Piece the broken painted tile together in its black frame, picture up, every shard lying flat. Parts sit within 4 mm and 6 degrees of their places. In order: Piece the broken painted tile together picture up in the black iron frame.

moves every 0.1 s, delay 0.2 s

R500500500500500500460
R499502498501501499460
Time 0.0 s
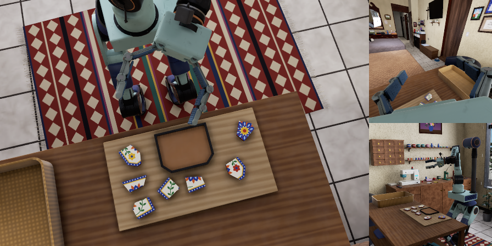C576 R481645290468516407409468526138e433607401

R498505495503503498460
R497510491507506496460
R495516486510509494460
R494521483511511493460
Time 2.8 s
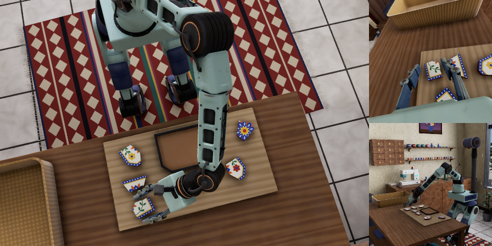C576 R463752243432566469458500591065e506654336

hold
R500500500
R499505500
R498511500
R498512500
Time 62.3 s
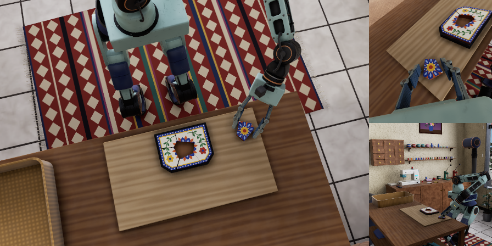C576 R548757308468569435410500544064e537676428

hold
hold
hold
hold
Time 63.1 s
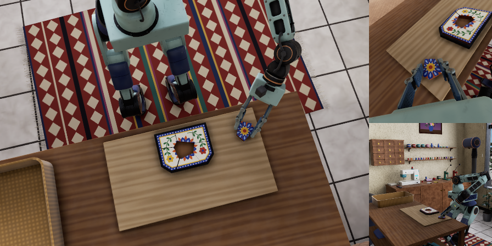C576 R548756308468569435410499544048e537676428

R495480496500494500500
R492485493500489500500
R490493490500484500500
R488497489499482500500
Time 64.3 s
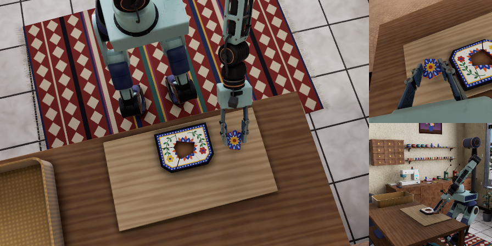C576 R534748297514569429402500480048e519632402

R487499492500481500500e470480452
R486499493500481500500
R485499493500482500500
R485500494501482500500
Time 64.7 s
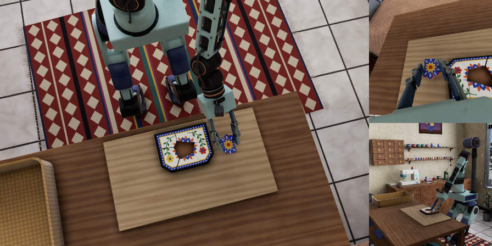C576 R528747293534569436412500453048e506623382

R484500494501482500500
R483500495500482500500
R483500496500481500500
R483501497500481500500
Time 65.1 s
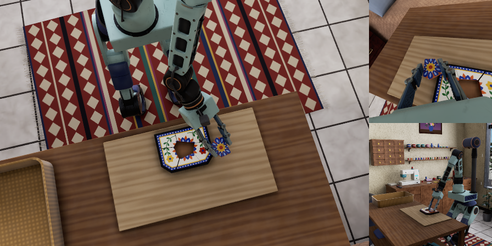C576 R521747291550569448428500430048e496621367

R483501497500482500500
R483501498500482500500
R482501498500481500500
R481501499500481501500
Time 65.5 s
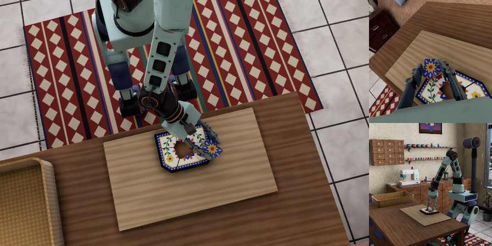C576 R513747290563569464451500413048e490624355

R481501499500482501500
R481501500500482500500
R481502500500482500500
R481502500500482500500
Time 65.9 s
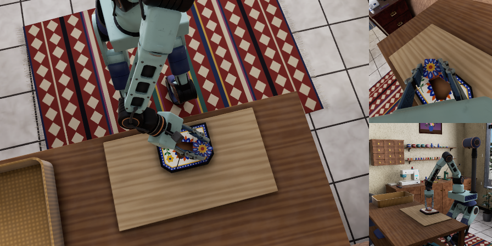C576 R504748290570570484477500403048e486629345

R481502501500482500500e494517478
R481503501500483500500e495517480
R484504500500485500500
R489504500500490500500
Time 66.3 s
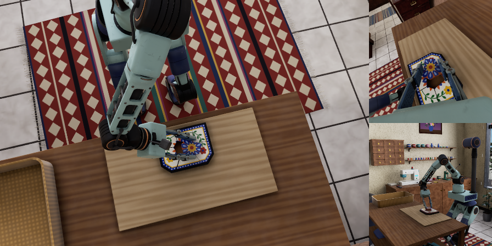C576 R496749290572570504505501400048e483636335

R494504500500495500500
R498502500499498500500
hold
hold
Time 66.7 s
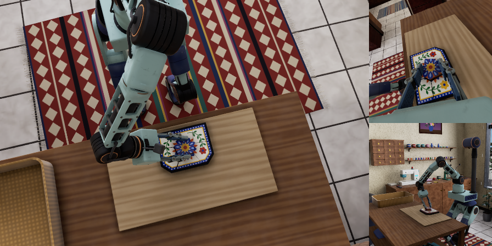C576 R492751290571570511515501401048e481639331

R500503500
R500505500
R500507500
R499508500
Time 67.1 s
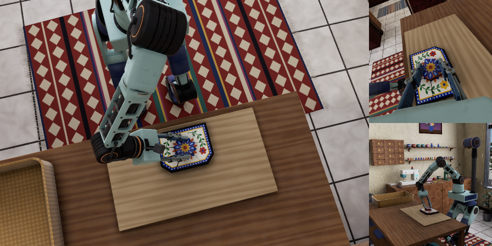C576 R492752290571570511515500401048e481640331

R499507500
R500505500
R500503500
hold
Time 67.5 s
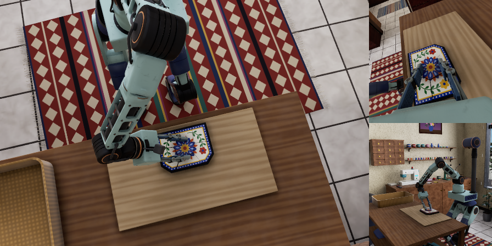C576 R492755290571570511515500401048e481642329

hold
R500500500500500500510
R500500500500500500508
hold
hold
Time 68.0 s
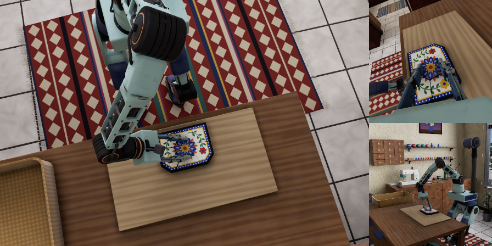C576 R492755290571570511515500401050e481642329

R500499500
R500496500
R500492501
R500488501
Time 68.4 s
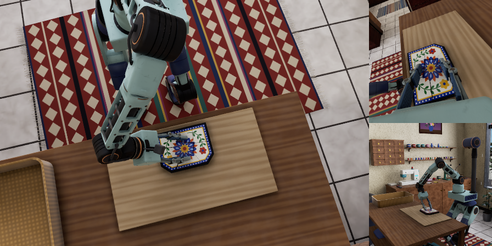C576 R492755290571570511515500401056e481642329

R499485500500500500540
R495476499500500500540
R491467498500500500540e496484514
R488461498500500500540e495483515
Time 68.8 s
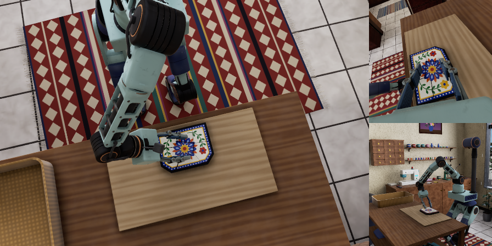C576 R492749291571570511515500401058e480637333

R487463498500499499540
R489471498500499499540
R493482498500500500537
R497492500
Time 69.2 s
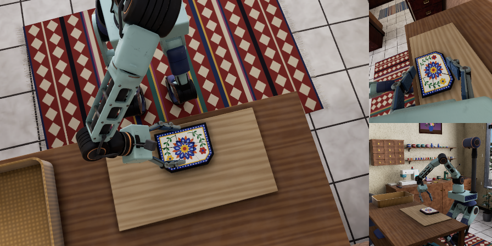C576 R486733290571570511515500401108e477630339

R499498500
R500500500
hold
hold
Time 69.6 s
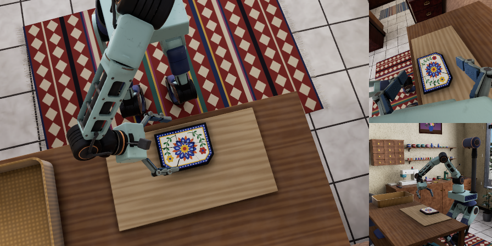C576 R485729289571570511515500401138e476629340

hold
hold
hold
hold
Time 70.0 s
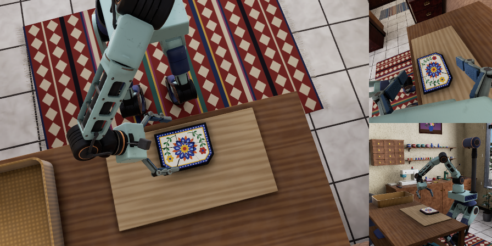C576 R485729289571570511515500401138e476629340

hold
hold
hold
hold
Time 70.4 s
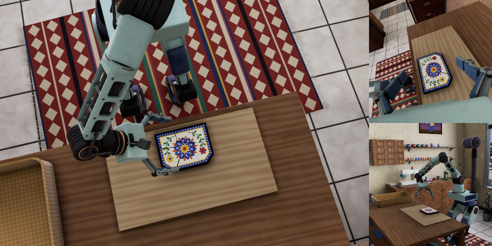C576 R485729289571570511515500401138e476629340

done
